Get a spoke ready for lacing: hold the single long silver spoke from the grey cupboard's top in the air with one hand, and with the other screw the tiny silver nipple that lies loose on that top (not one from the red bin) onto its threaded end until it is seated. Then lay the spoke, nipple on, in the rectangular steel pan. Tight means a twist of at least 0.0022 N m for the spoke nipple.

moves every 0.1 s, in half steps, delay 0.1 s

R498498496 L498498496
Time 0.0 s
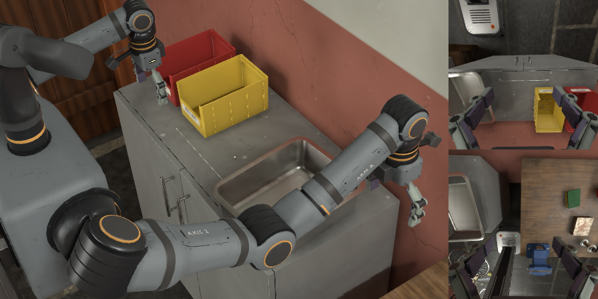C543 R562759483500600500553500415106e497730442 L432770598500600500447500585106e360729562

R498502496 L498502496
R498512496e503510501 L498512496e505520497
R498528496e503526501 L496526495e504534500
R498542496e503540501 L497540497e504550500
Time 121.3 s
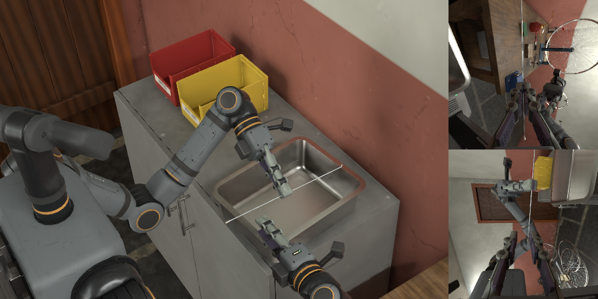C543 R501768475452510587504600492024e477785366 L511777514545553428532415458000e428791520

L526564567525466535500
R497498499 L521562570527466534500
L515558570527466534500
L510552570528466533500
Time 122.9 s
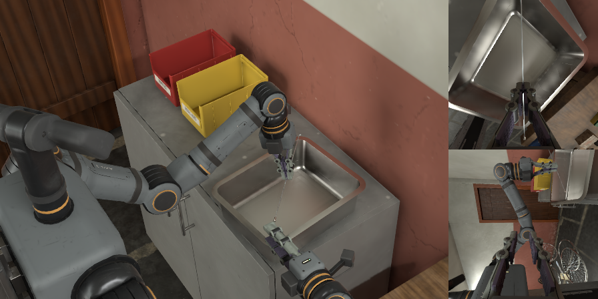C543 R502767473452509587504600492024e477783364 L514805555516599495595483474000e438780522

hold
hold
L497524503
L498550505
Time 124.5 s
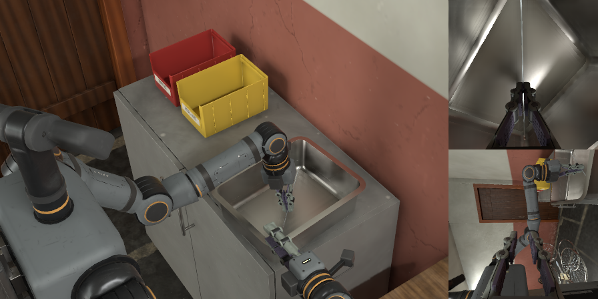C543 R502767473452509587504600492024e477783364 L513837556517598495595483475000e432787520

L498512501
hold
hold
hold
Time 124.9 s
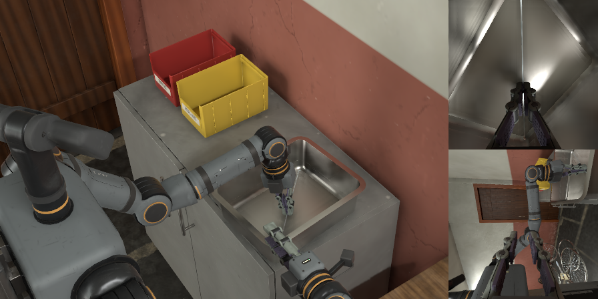C543 R502767473452509587504600492024e477783364 L513839556517598495595483475000e432787520

L497498499500500500510
L497496499500500500504
hold
L496496502
L496480502
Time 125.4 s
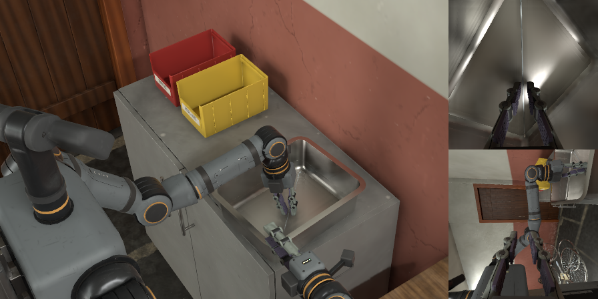C543 R502767473452509587504600492024e477783364 L514838556517598496595483475015e432787520

L498460501500500500520
L497438499
L497424499
L497410499498502496500
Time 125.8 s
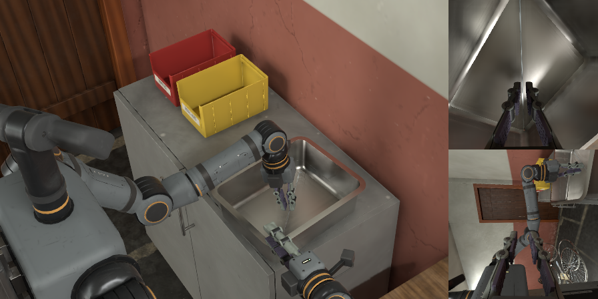C543 R502767473452509587504600492024e477783364 L513833556517598496595483475010e433787520

L498400501497502495500
L498394501497500493500
L498392501496500491500
L500392500497500488500
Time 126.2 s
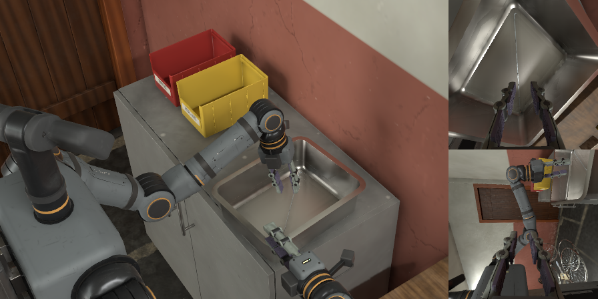C543 R502767473452509587504600492024e477783364 L514812556521598495594478475030e435784522

L498398501498500490500
L497430499497500493500
hold
hold
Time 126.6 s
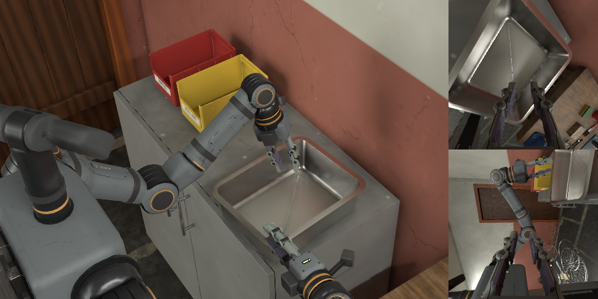C543 R502767473452509587504600492024e477783364 L514797556527596494593473475030e436781524

hold
hold
hold
hold
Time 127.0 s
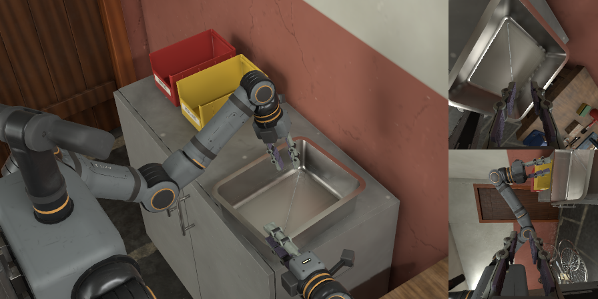C543 R502767473452509587504600492024e477783364 L514796556527596493593472475030e436781524

hold
hold
hold
hold
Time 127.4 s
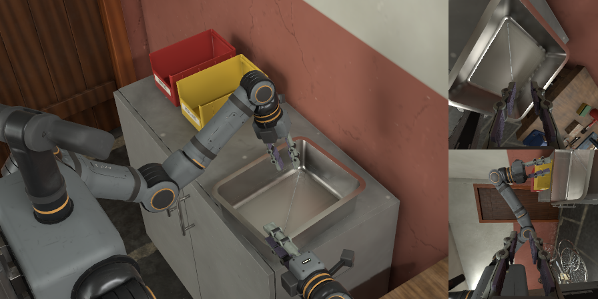C543 R502767473452509587504600492024e477783364 L514796556527596493593472475030e436781524

hold
hold
hold
hold
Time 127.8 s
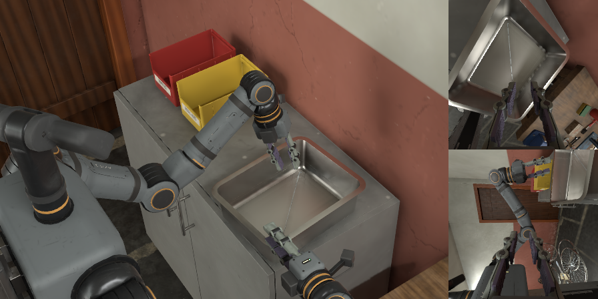C543 R502767473452509587504600492024e477783364 L514796556527596493593472475030e436781524

done
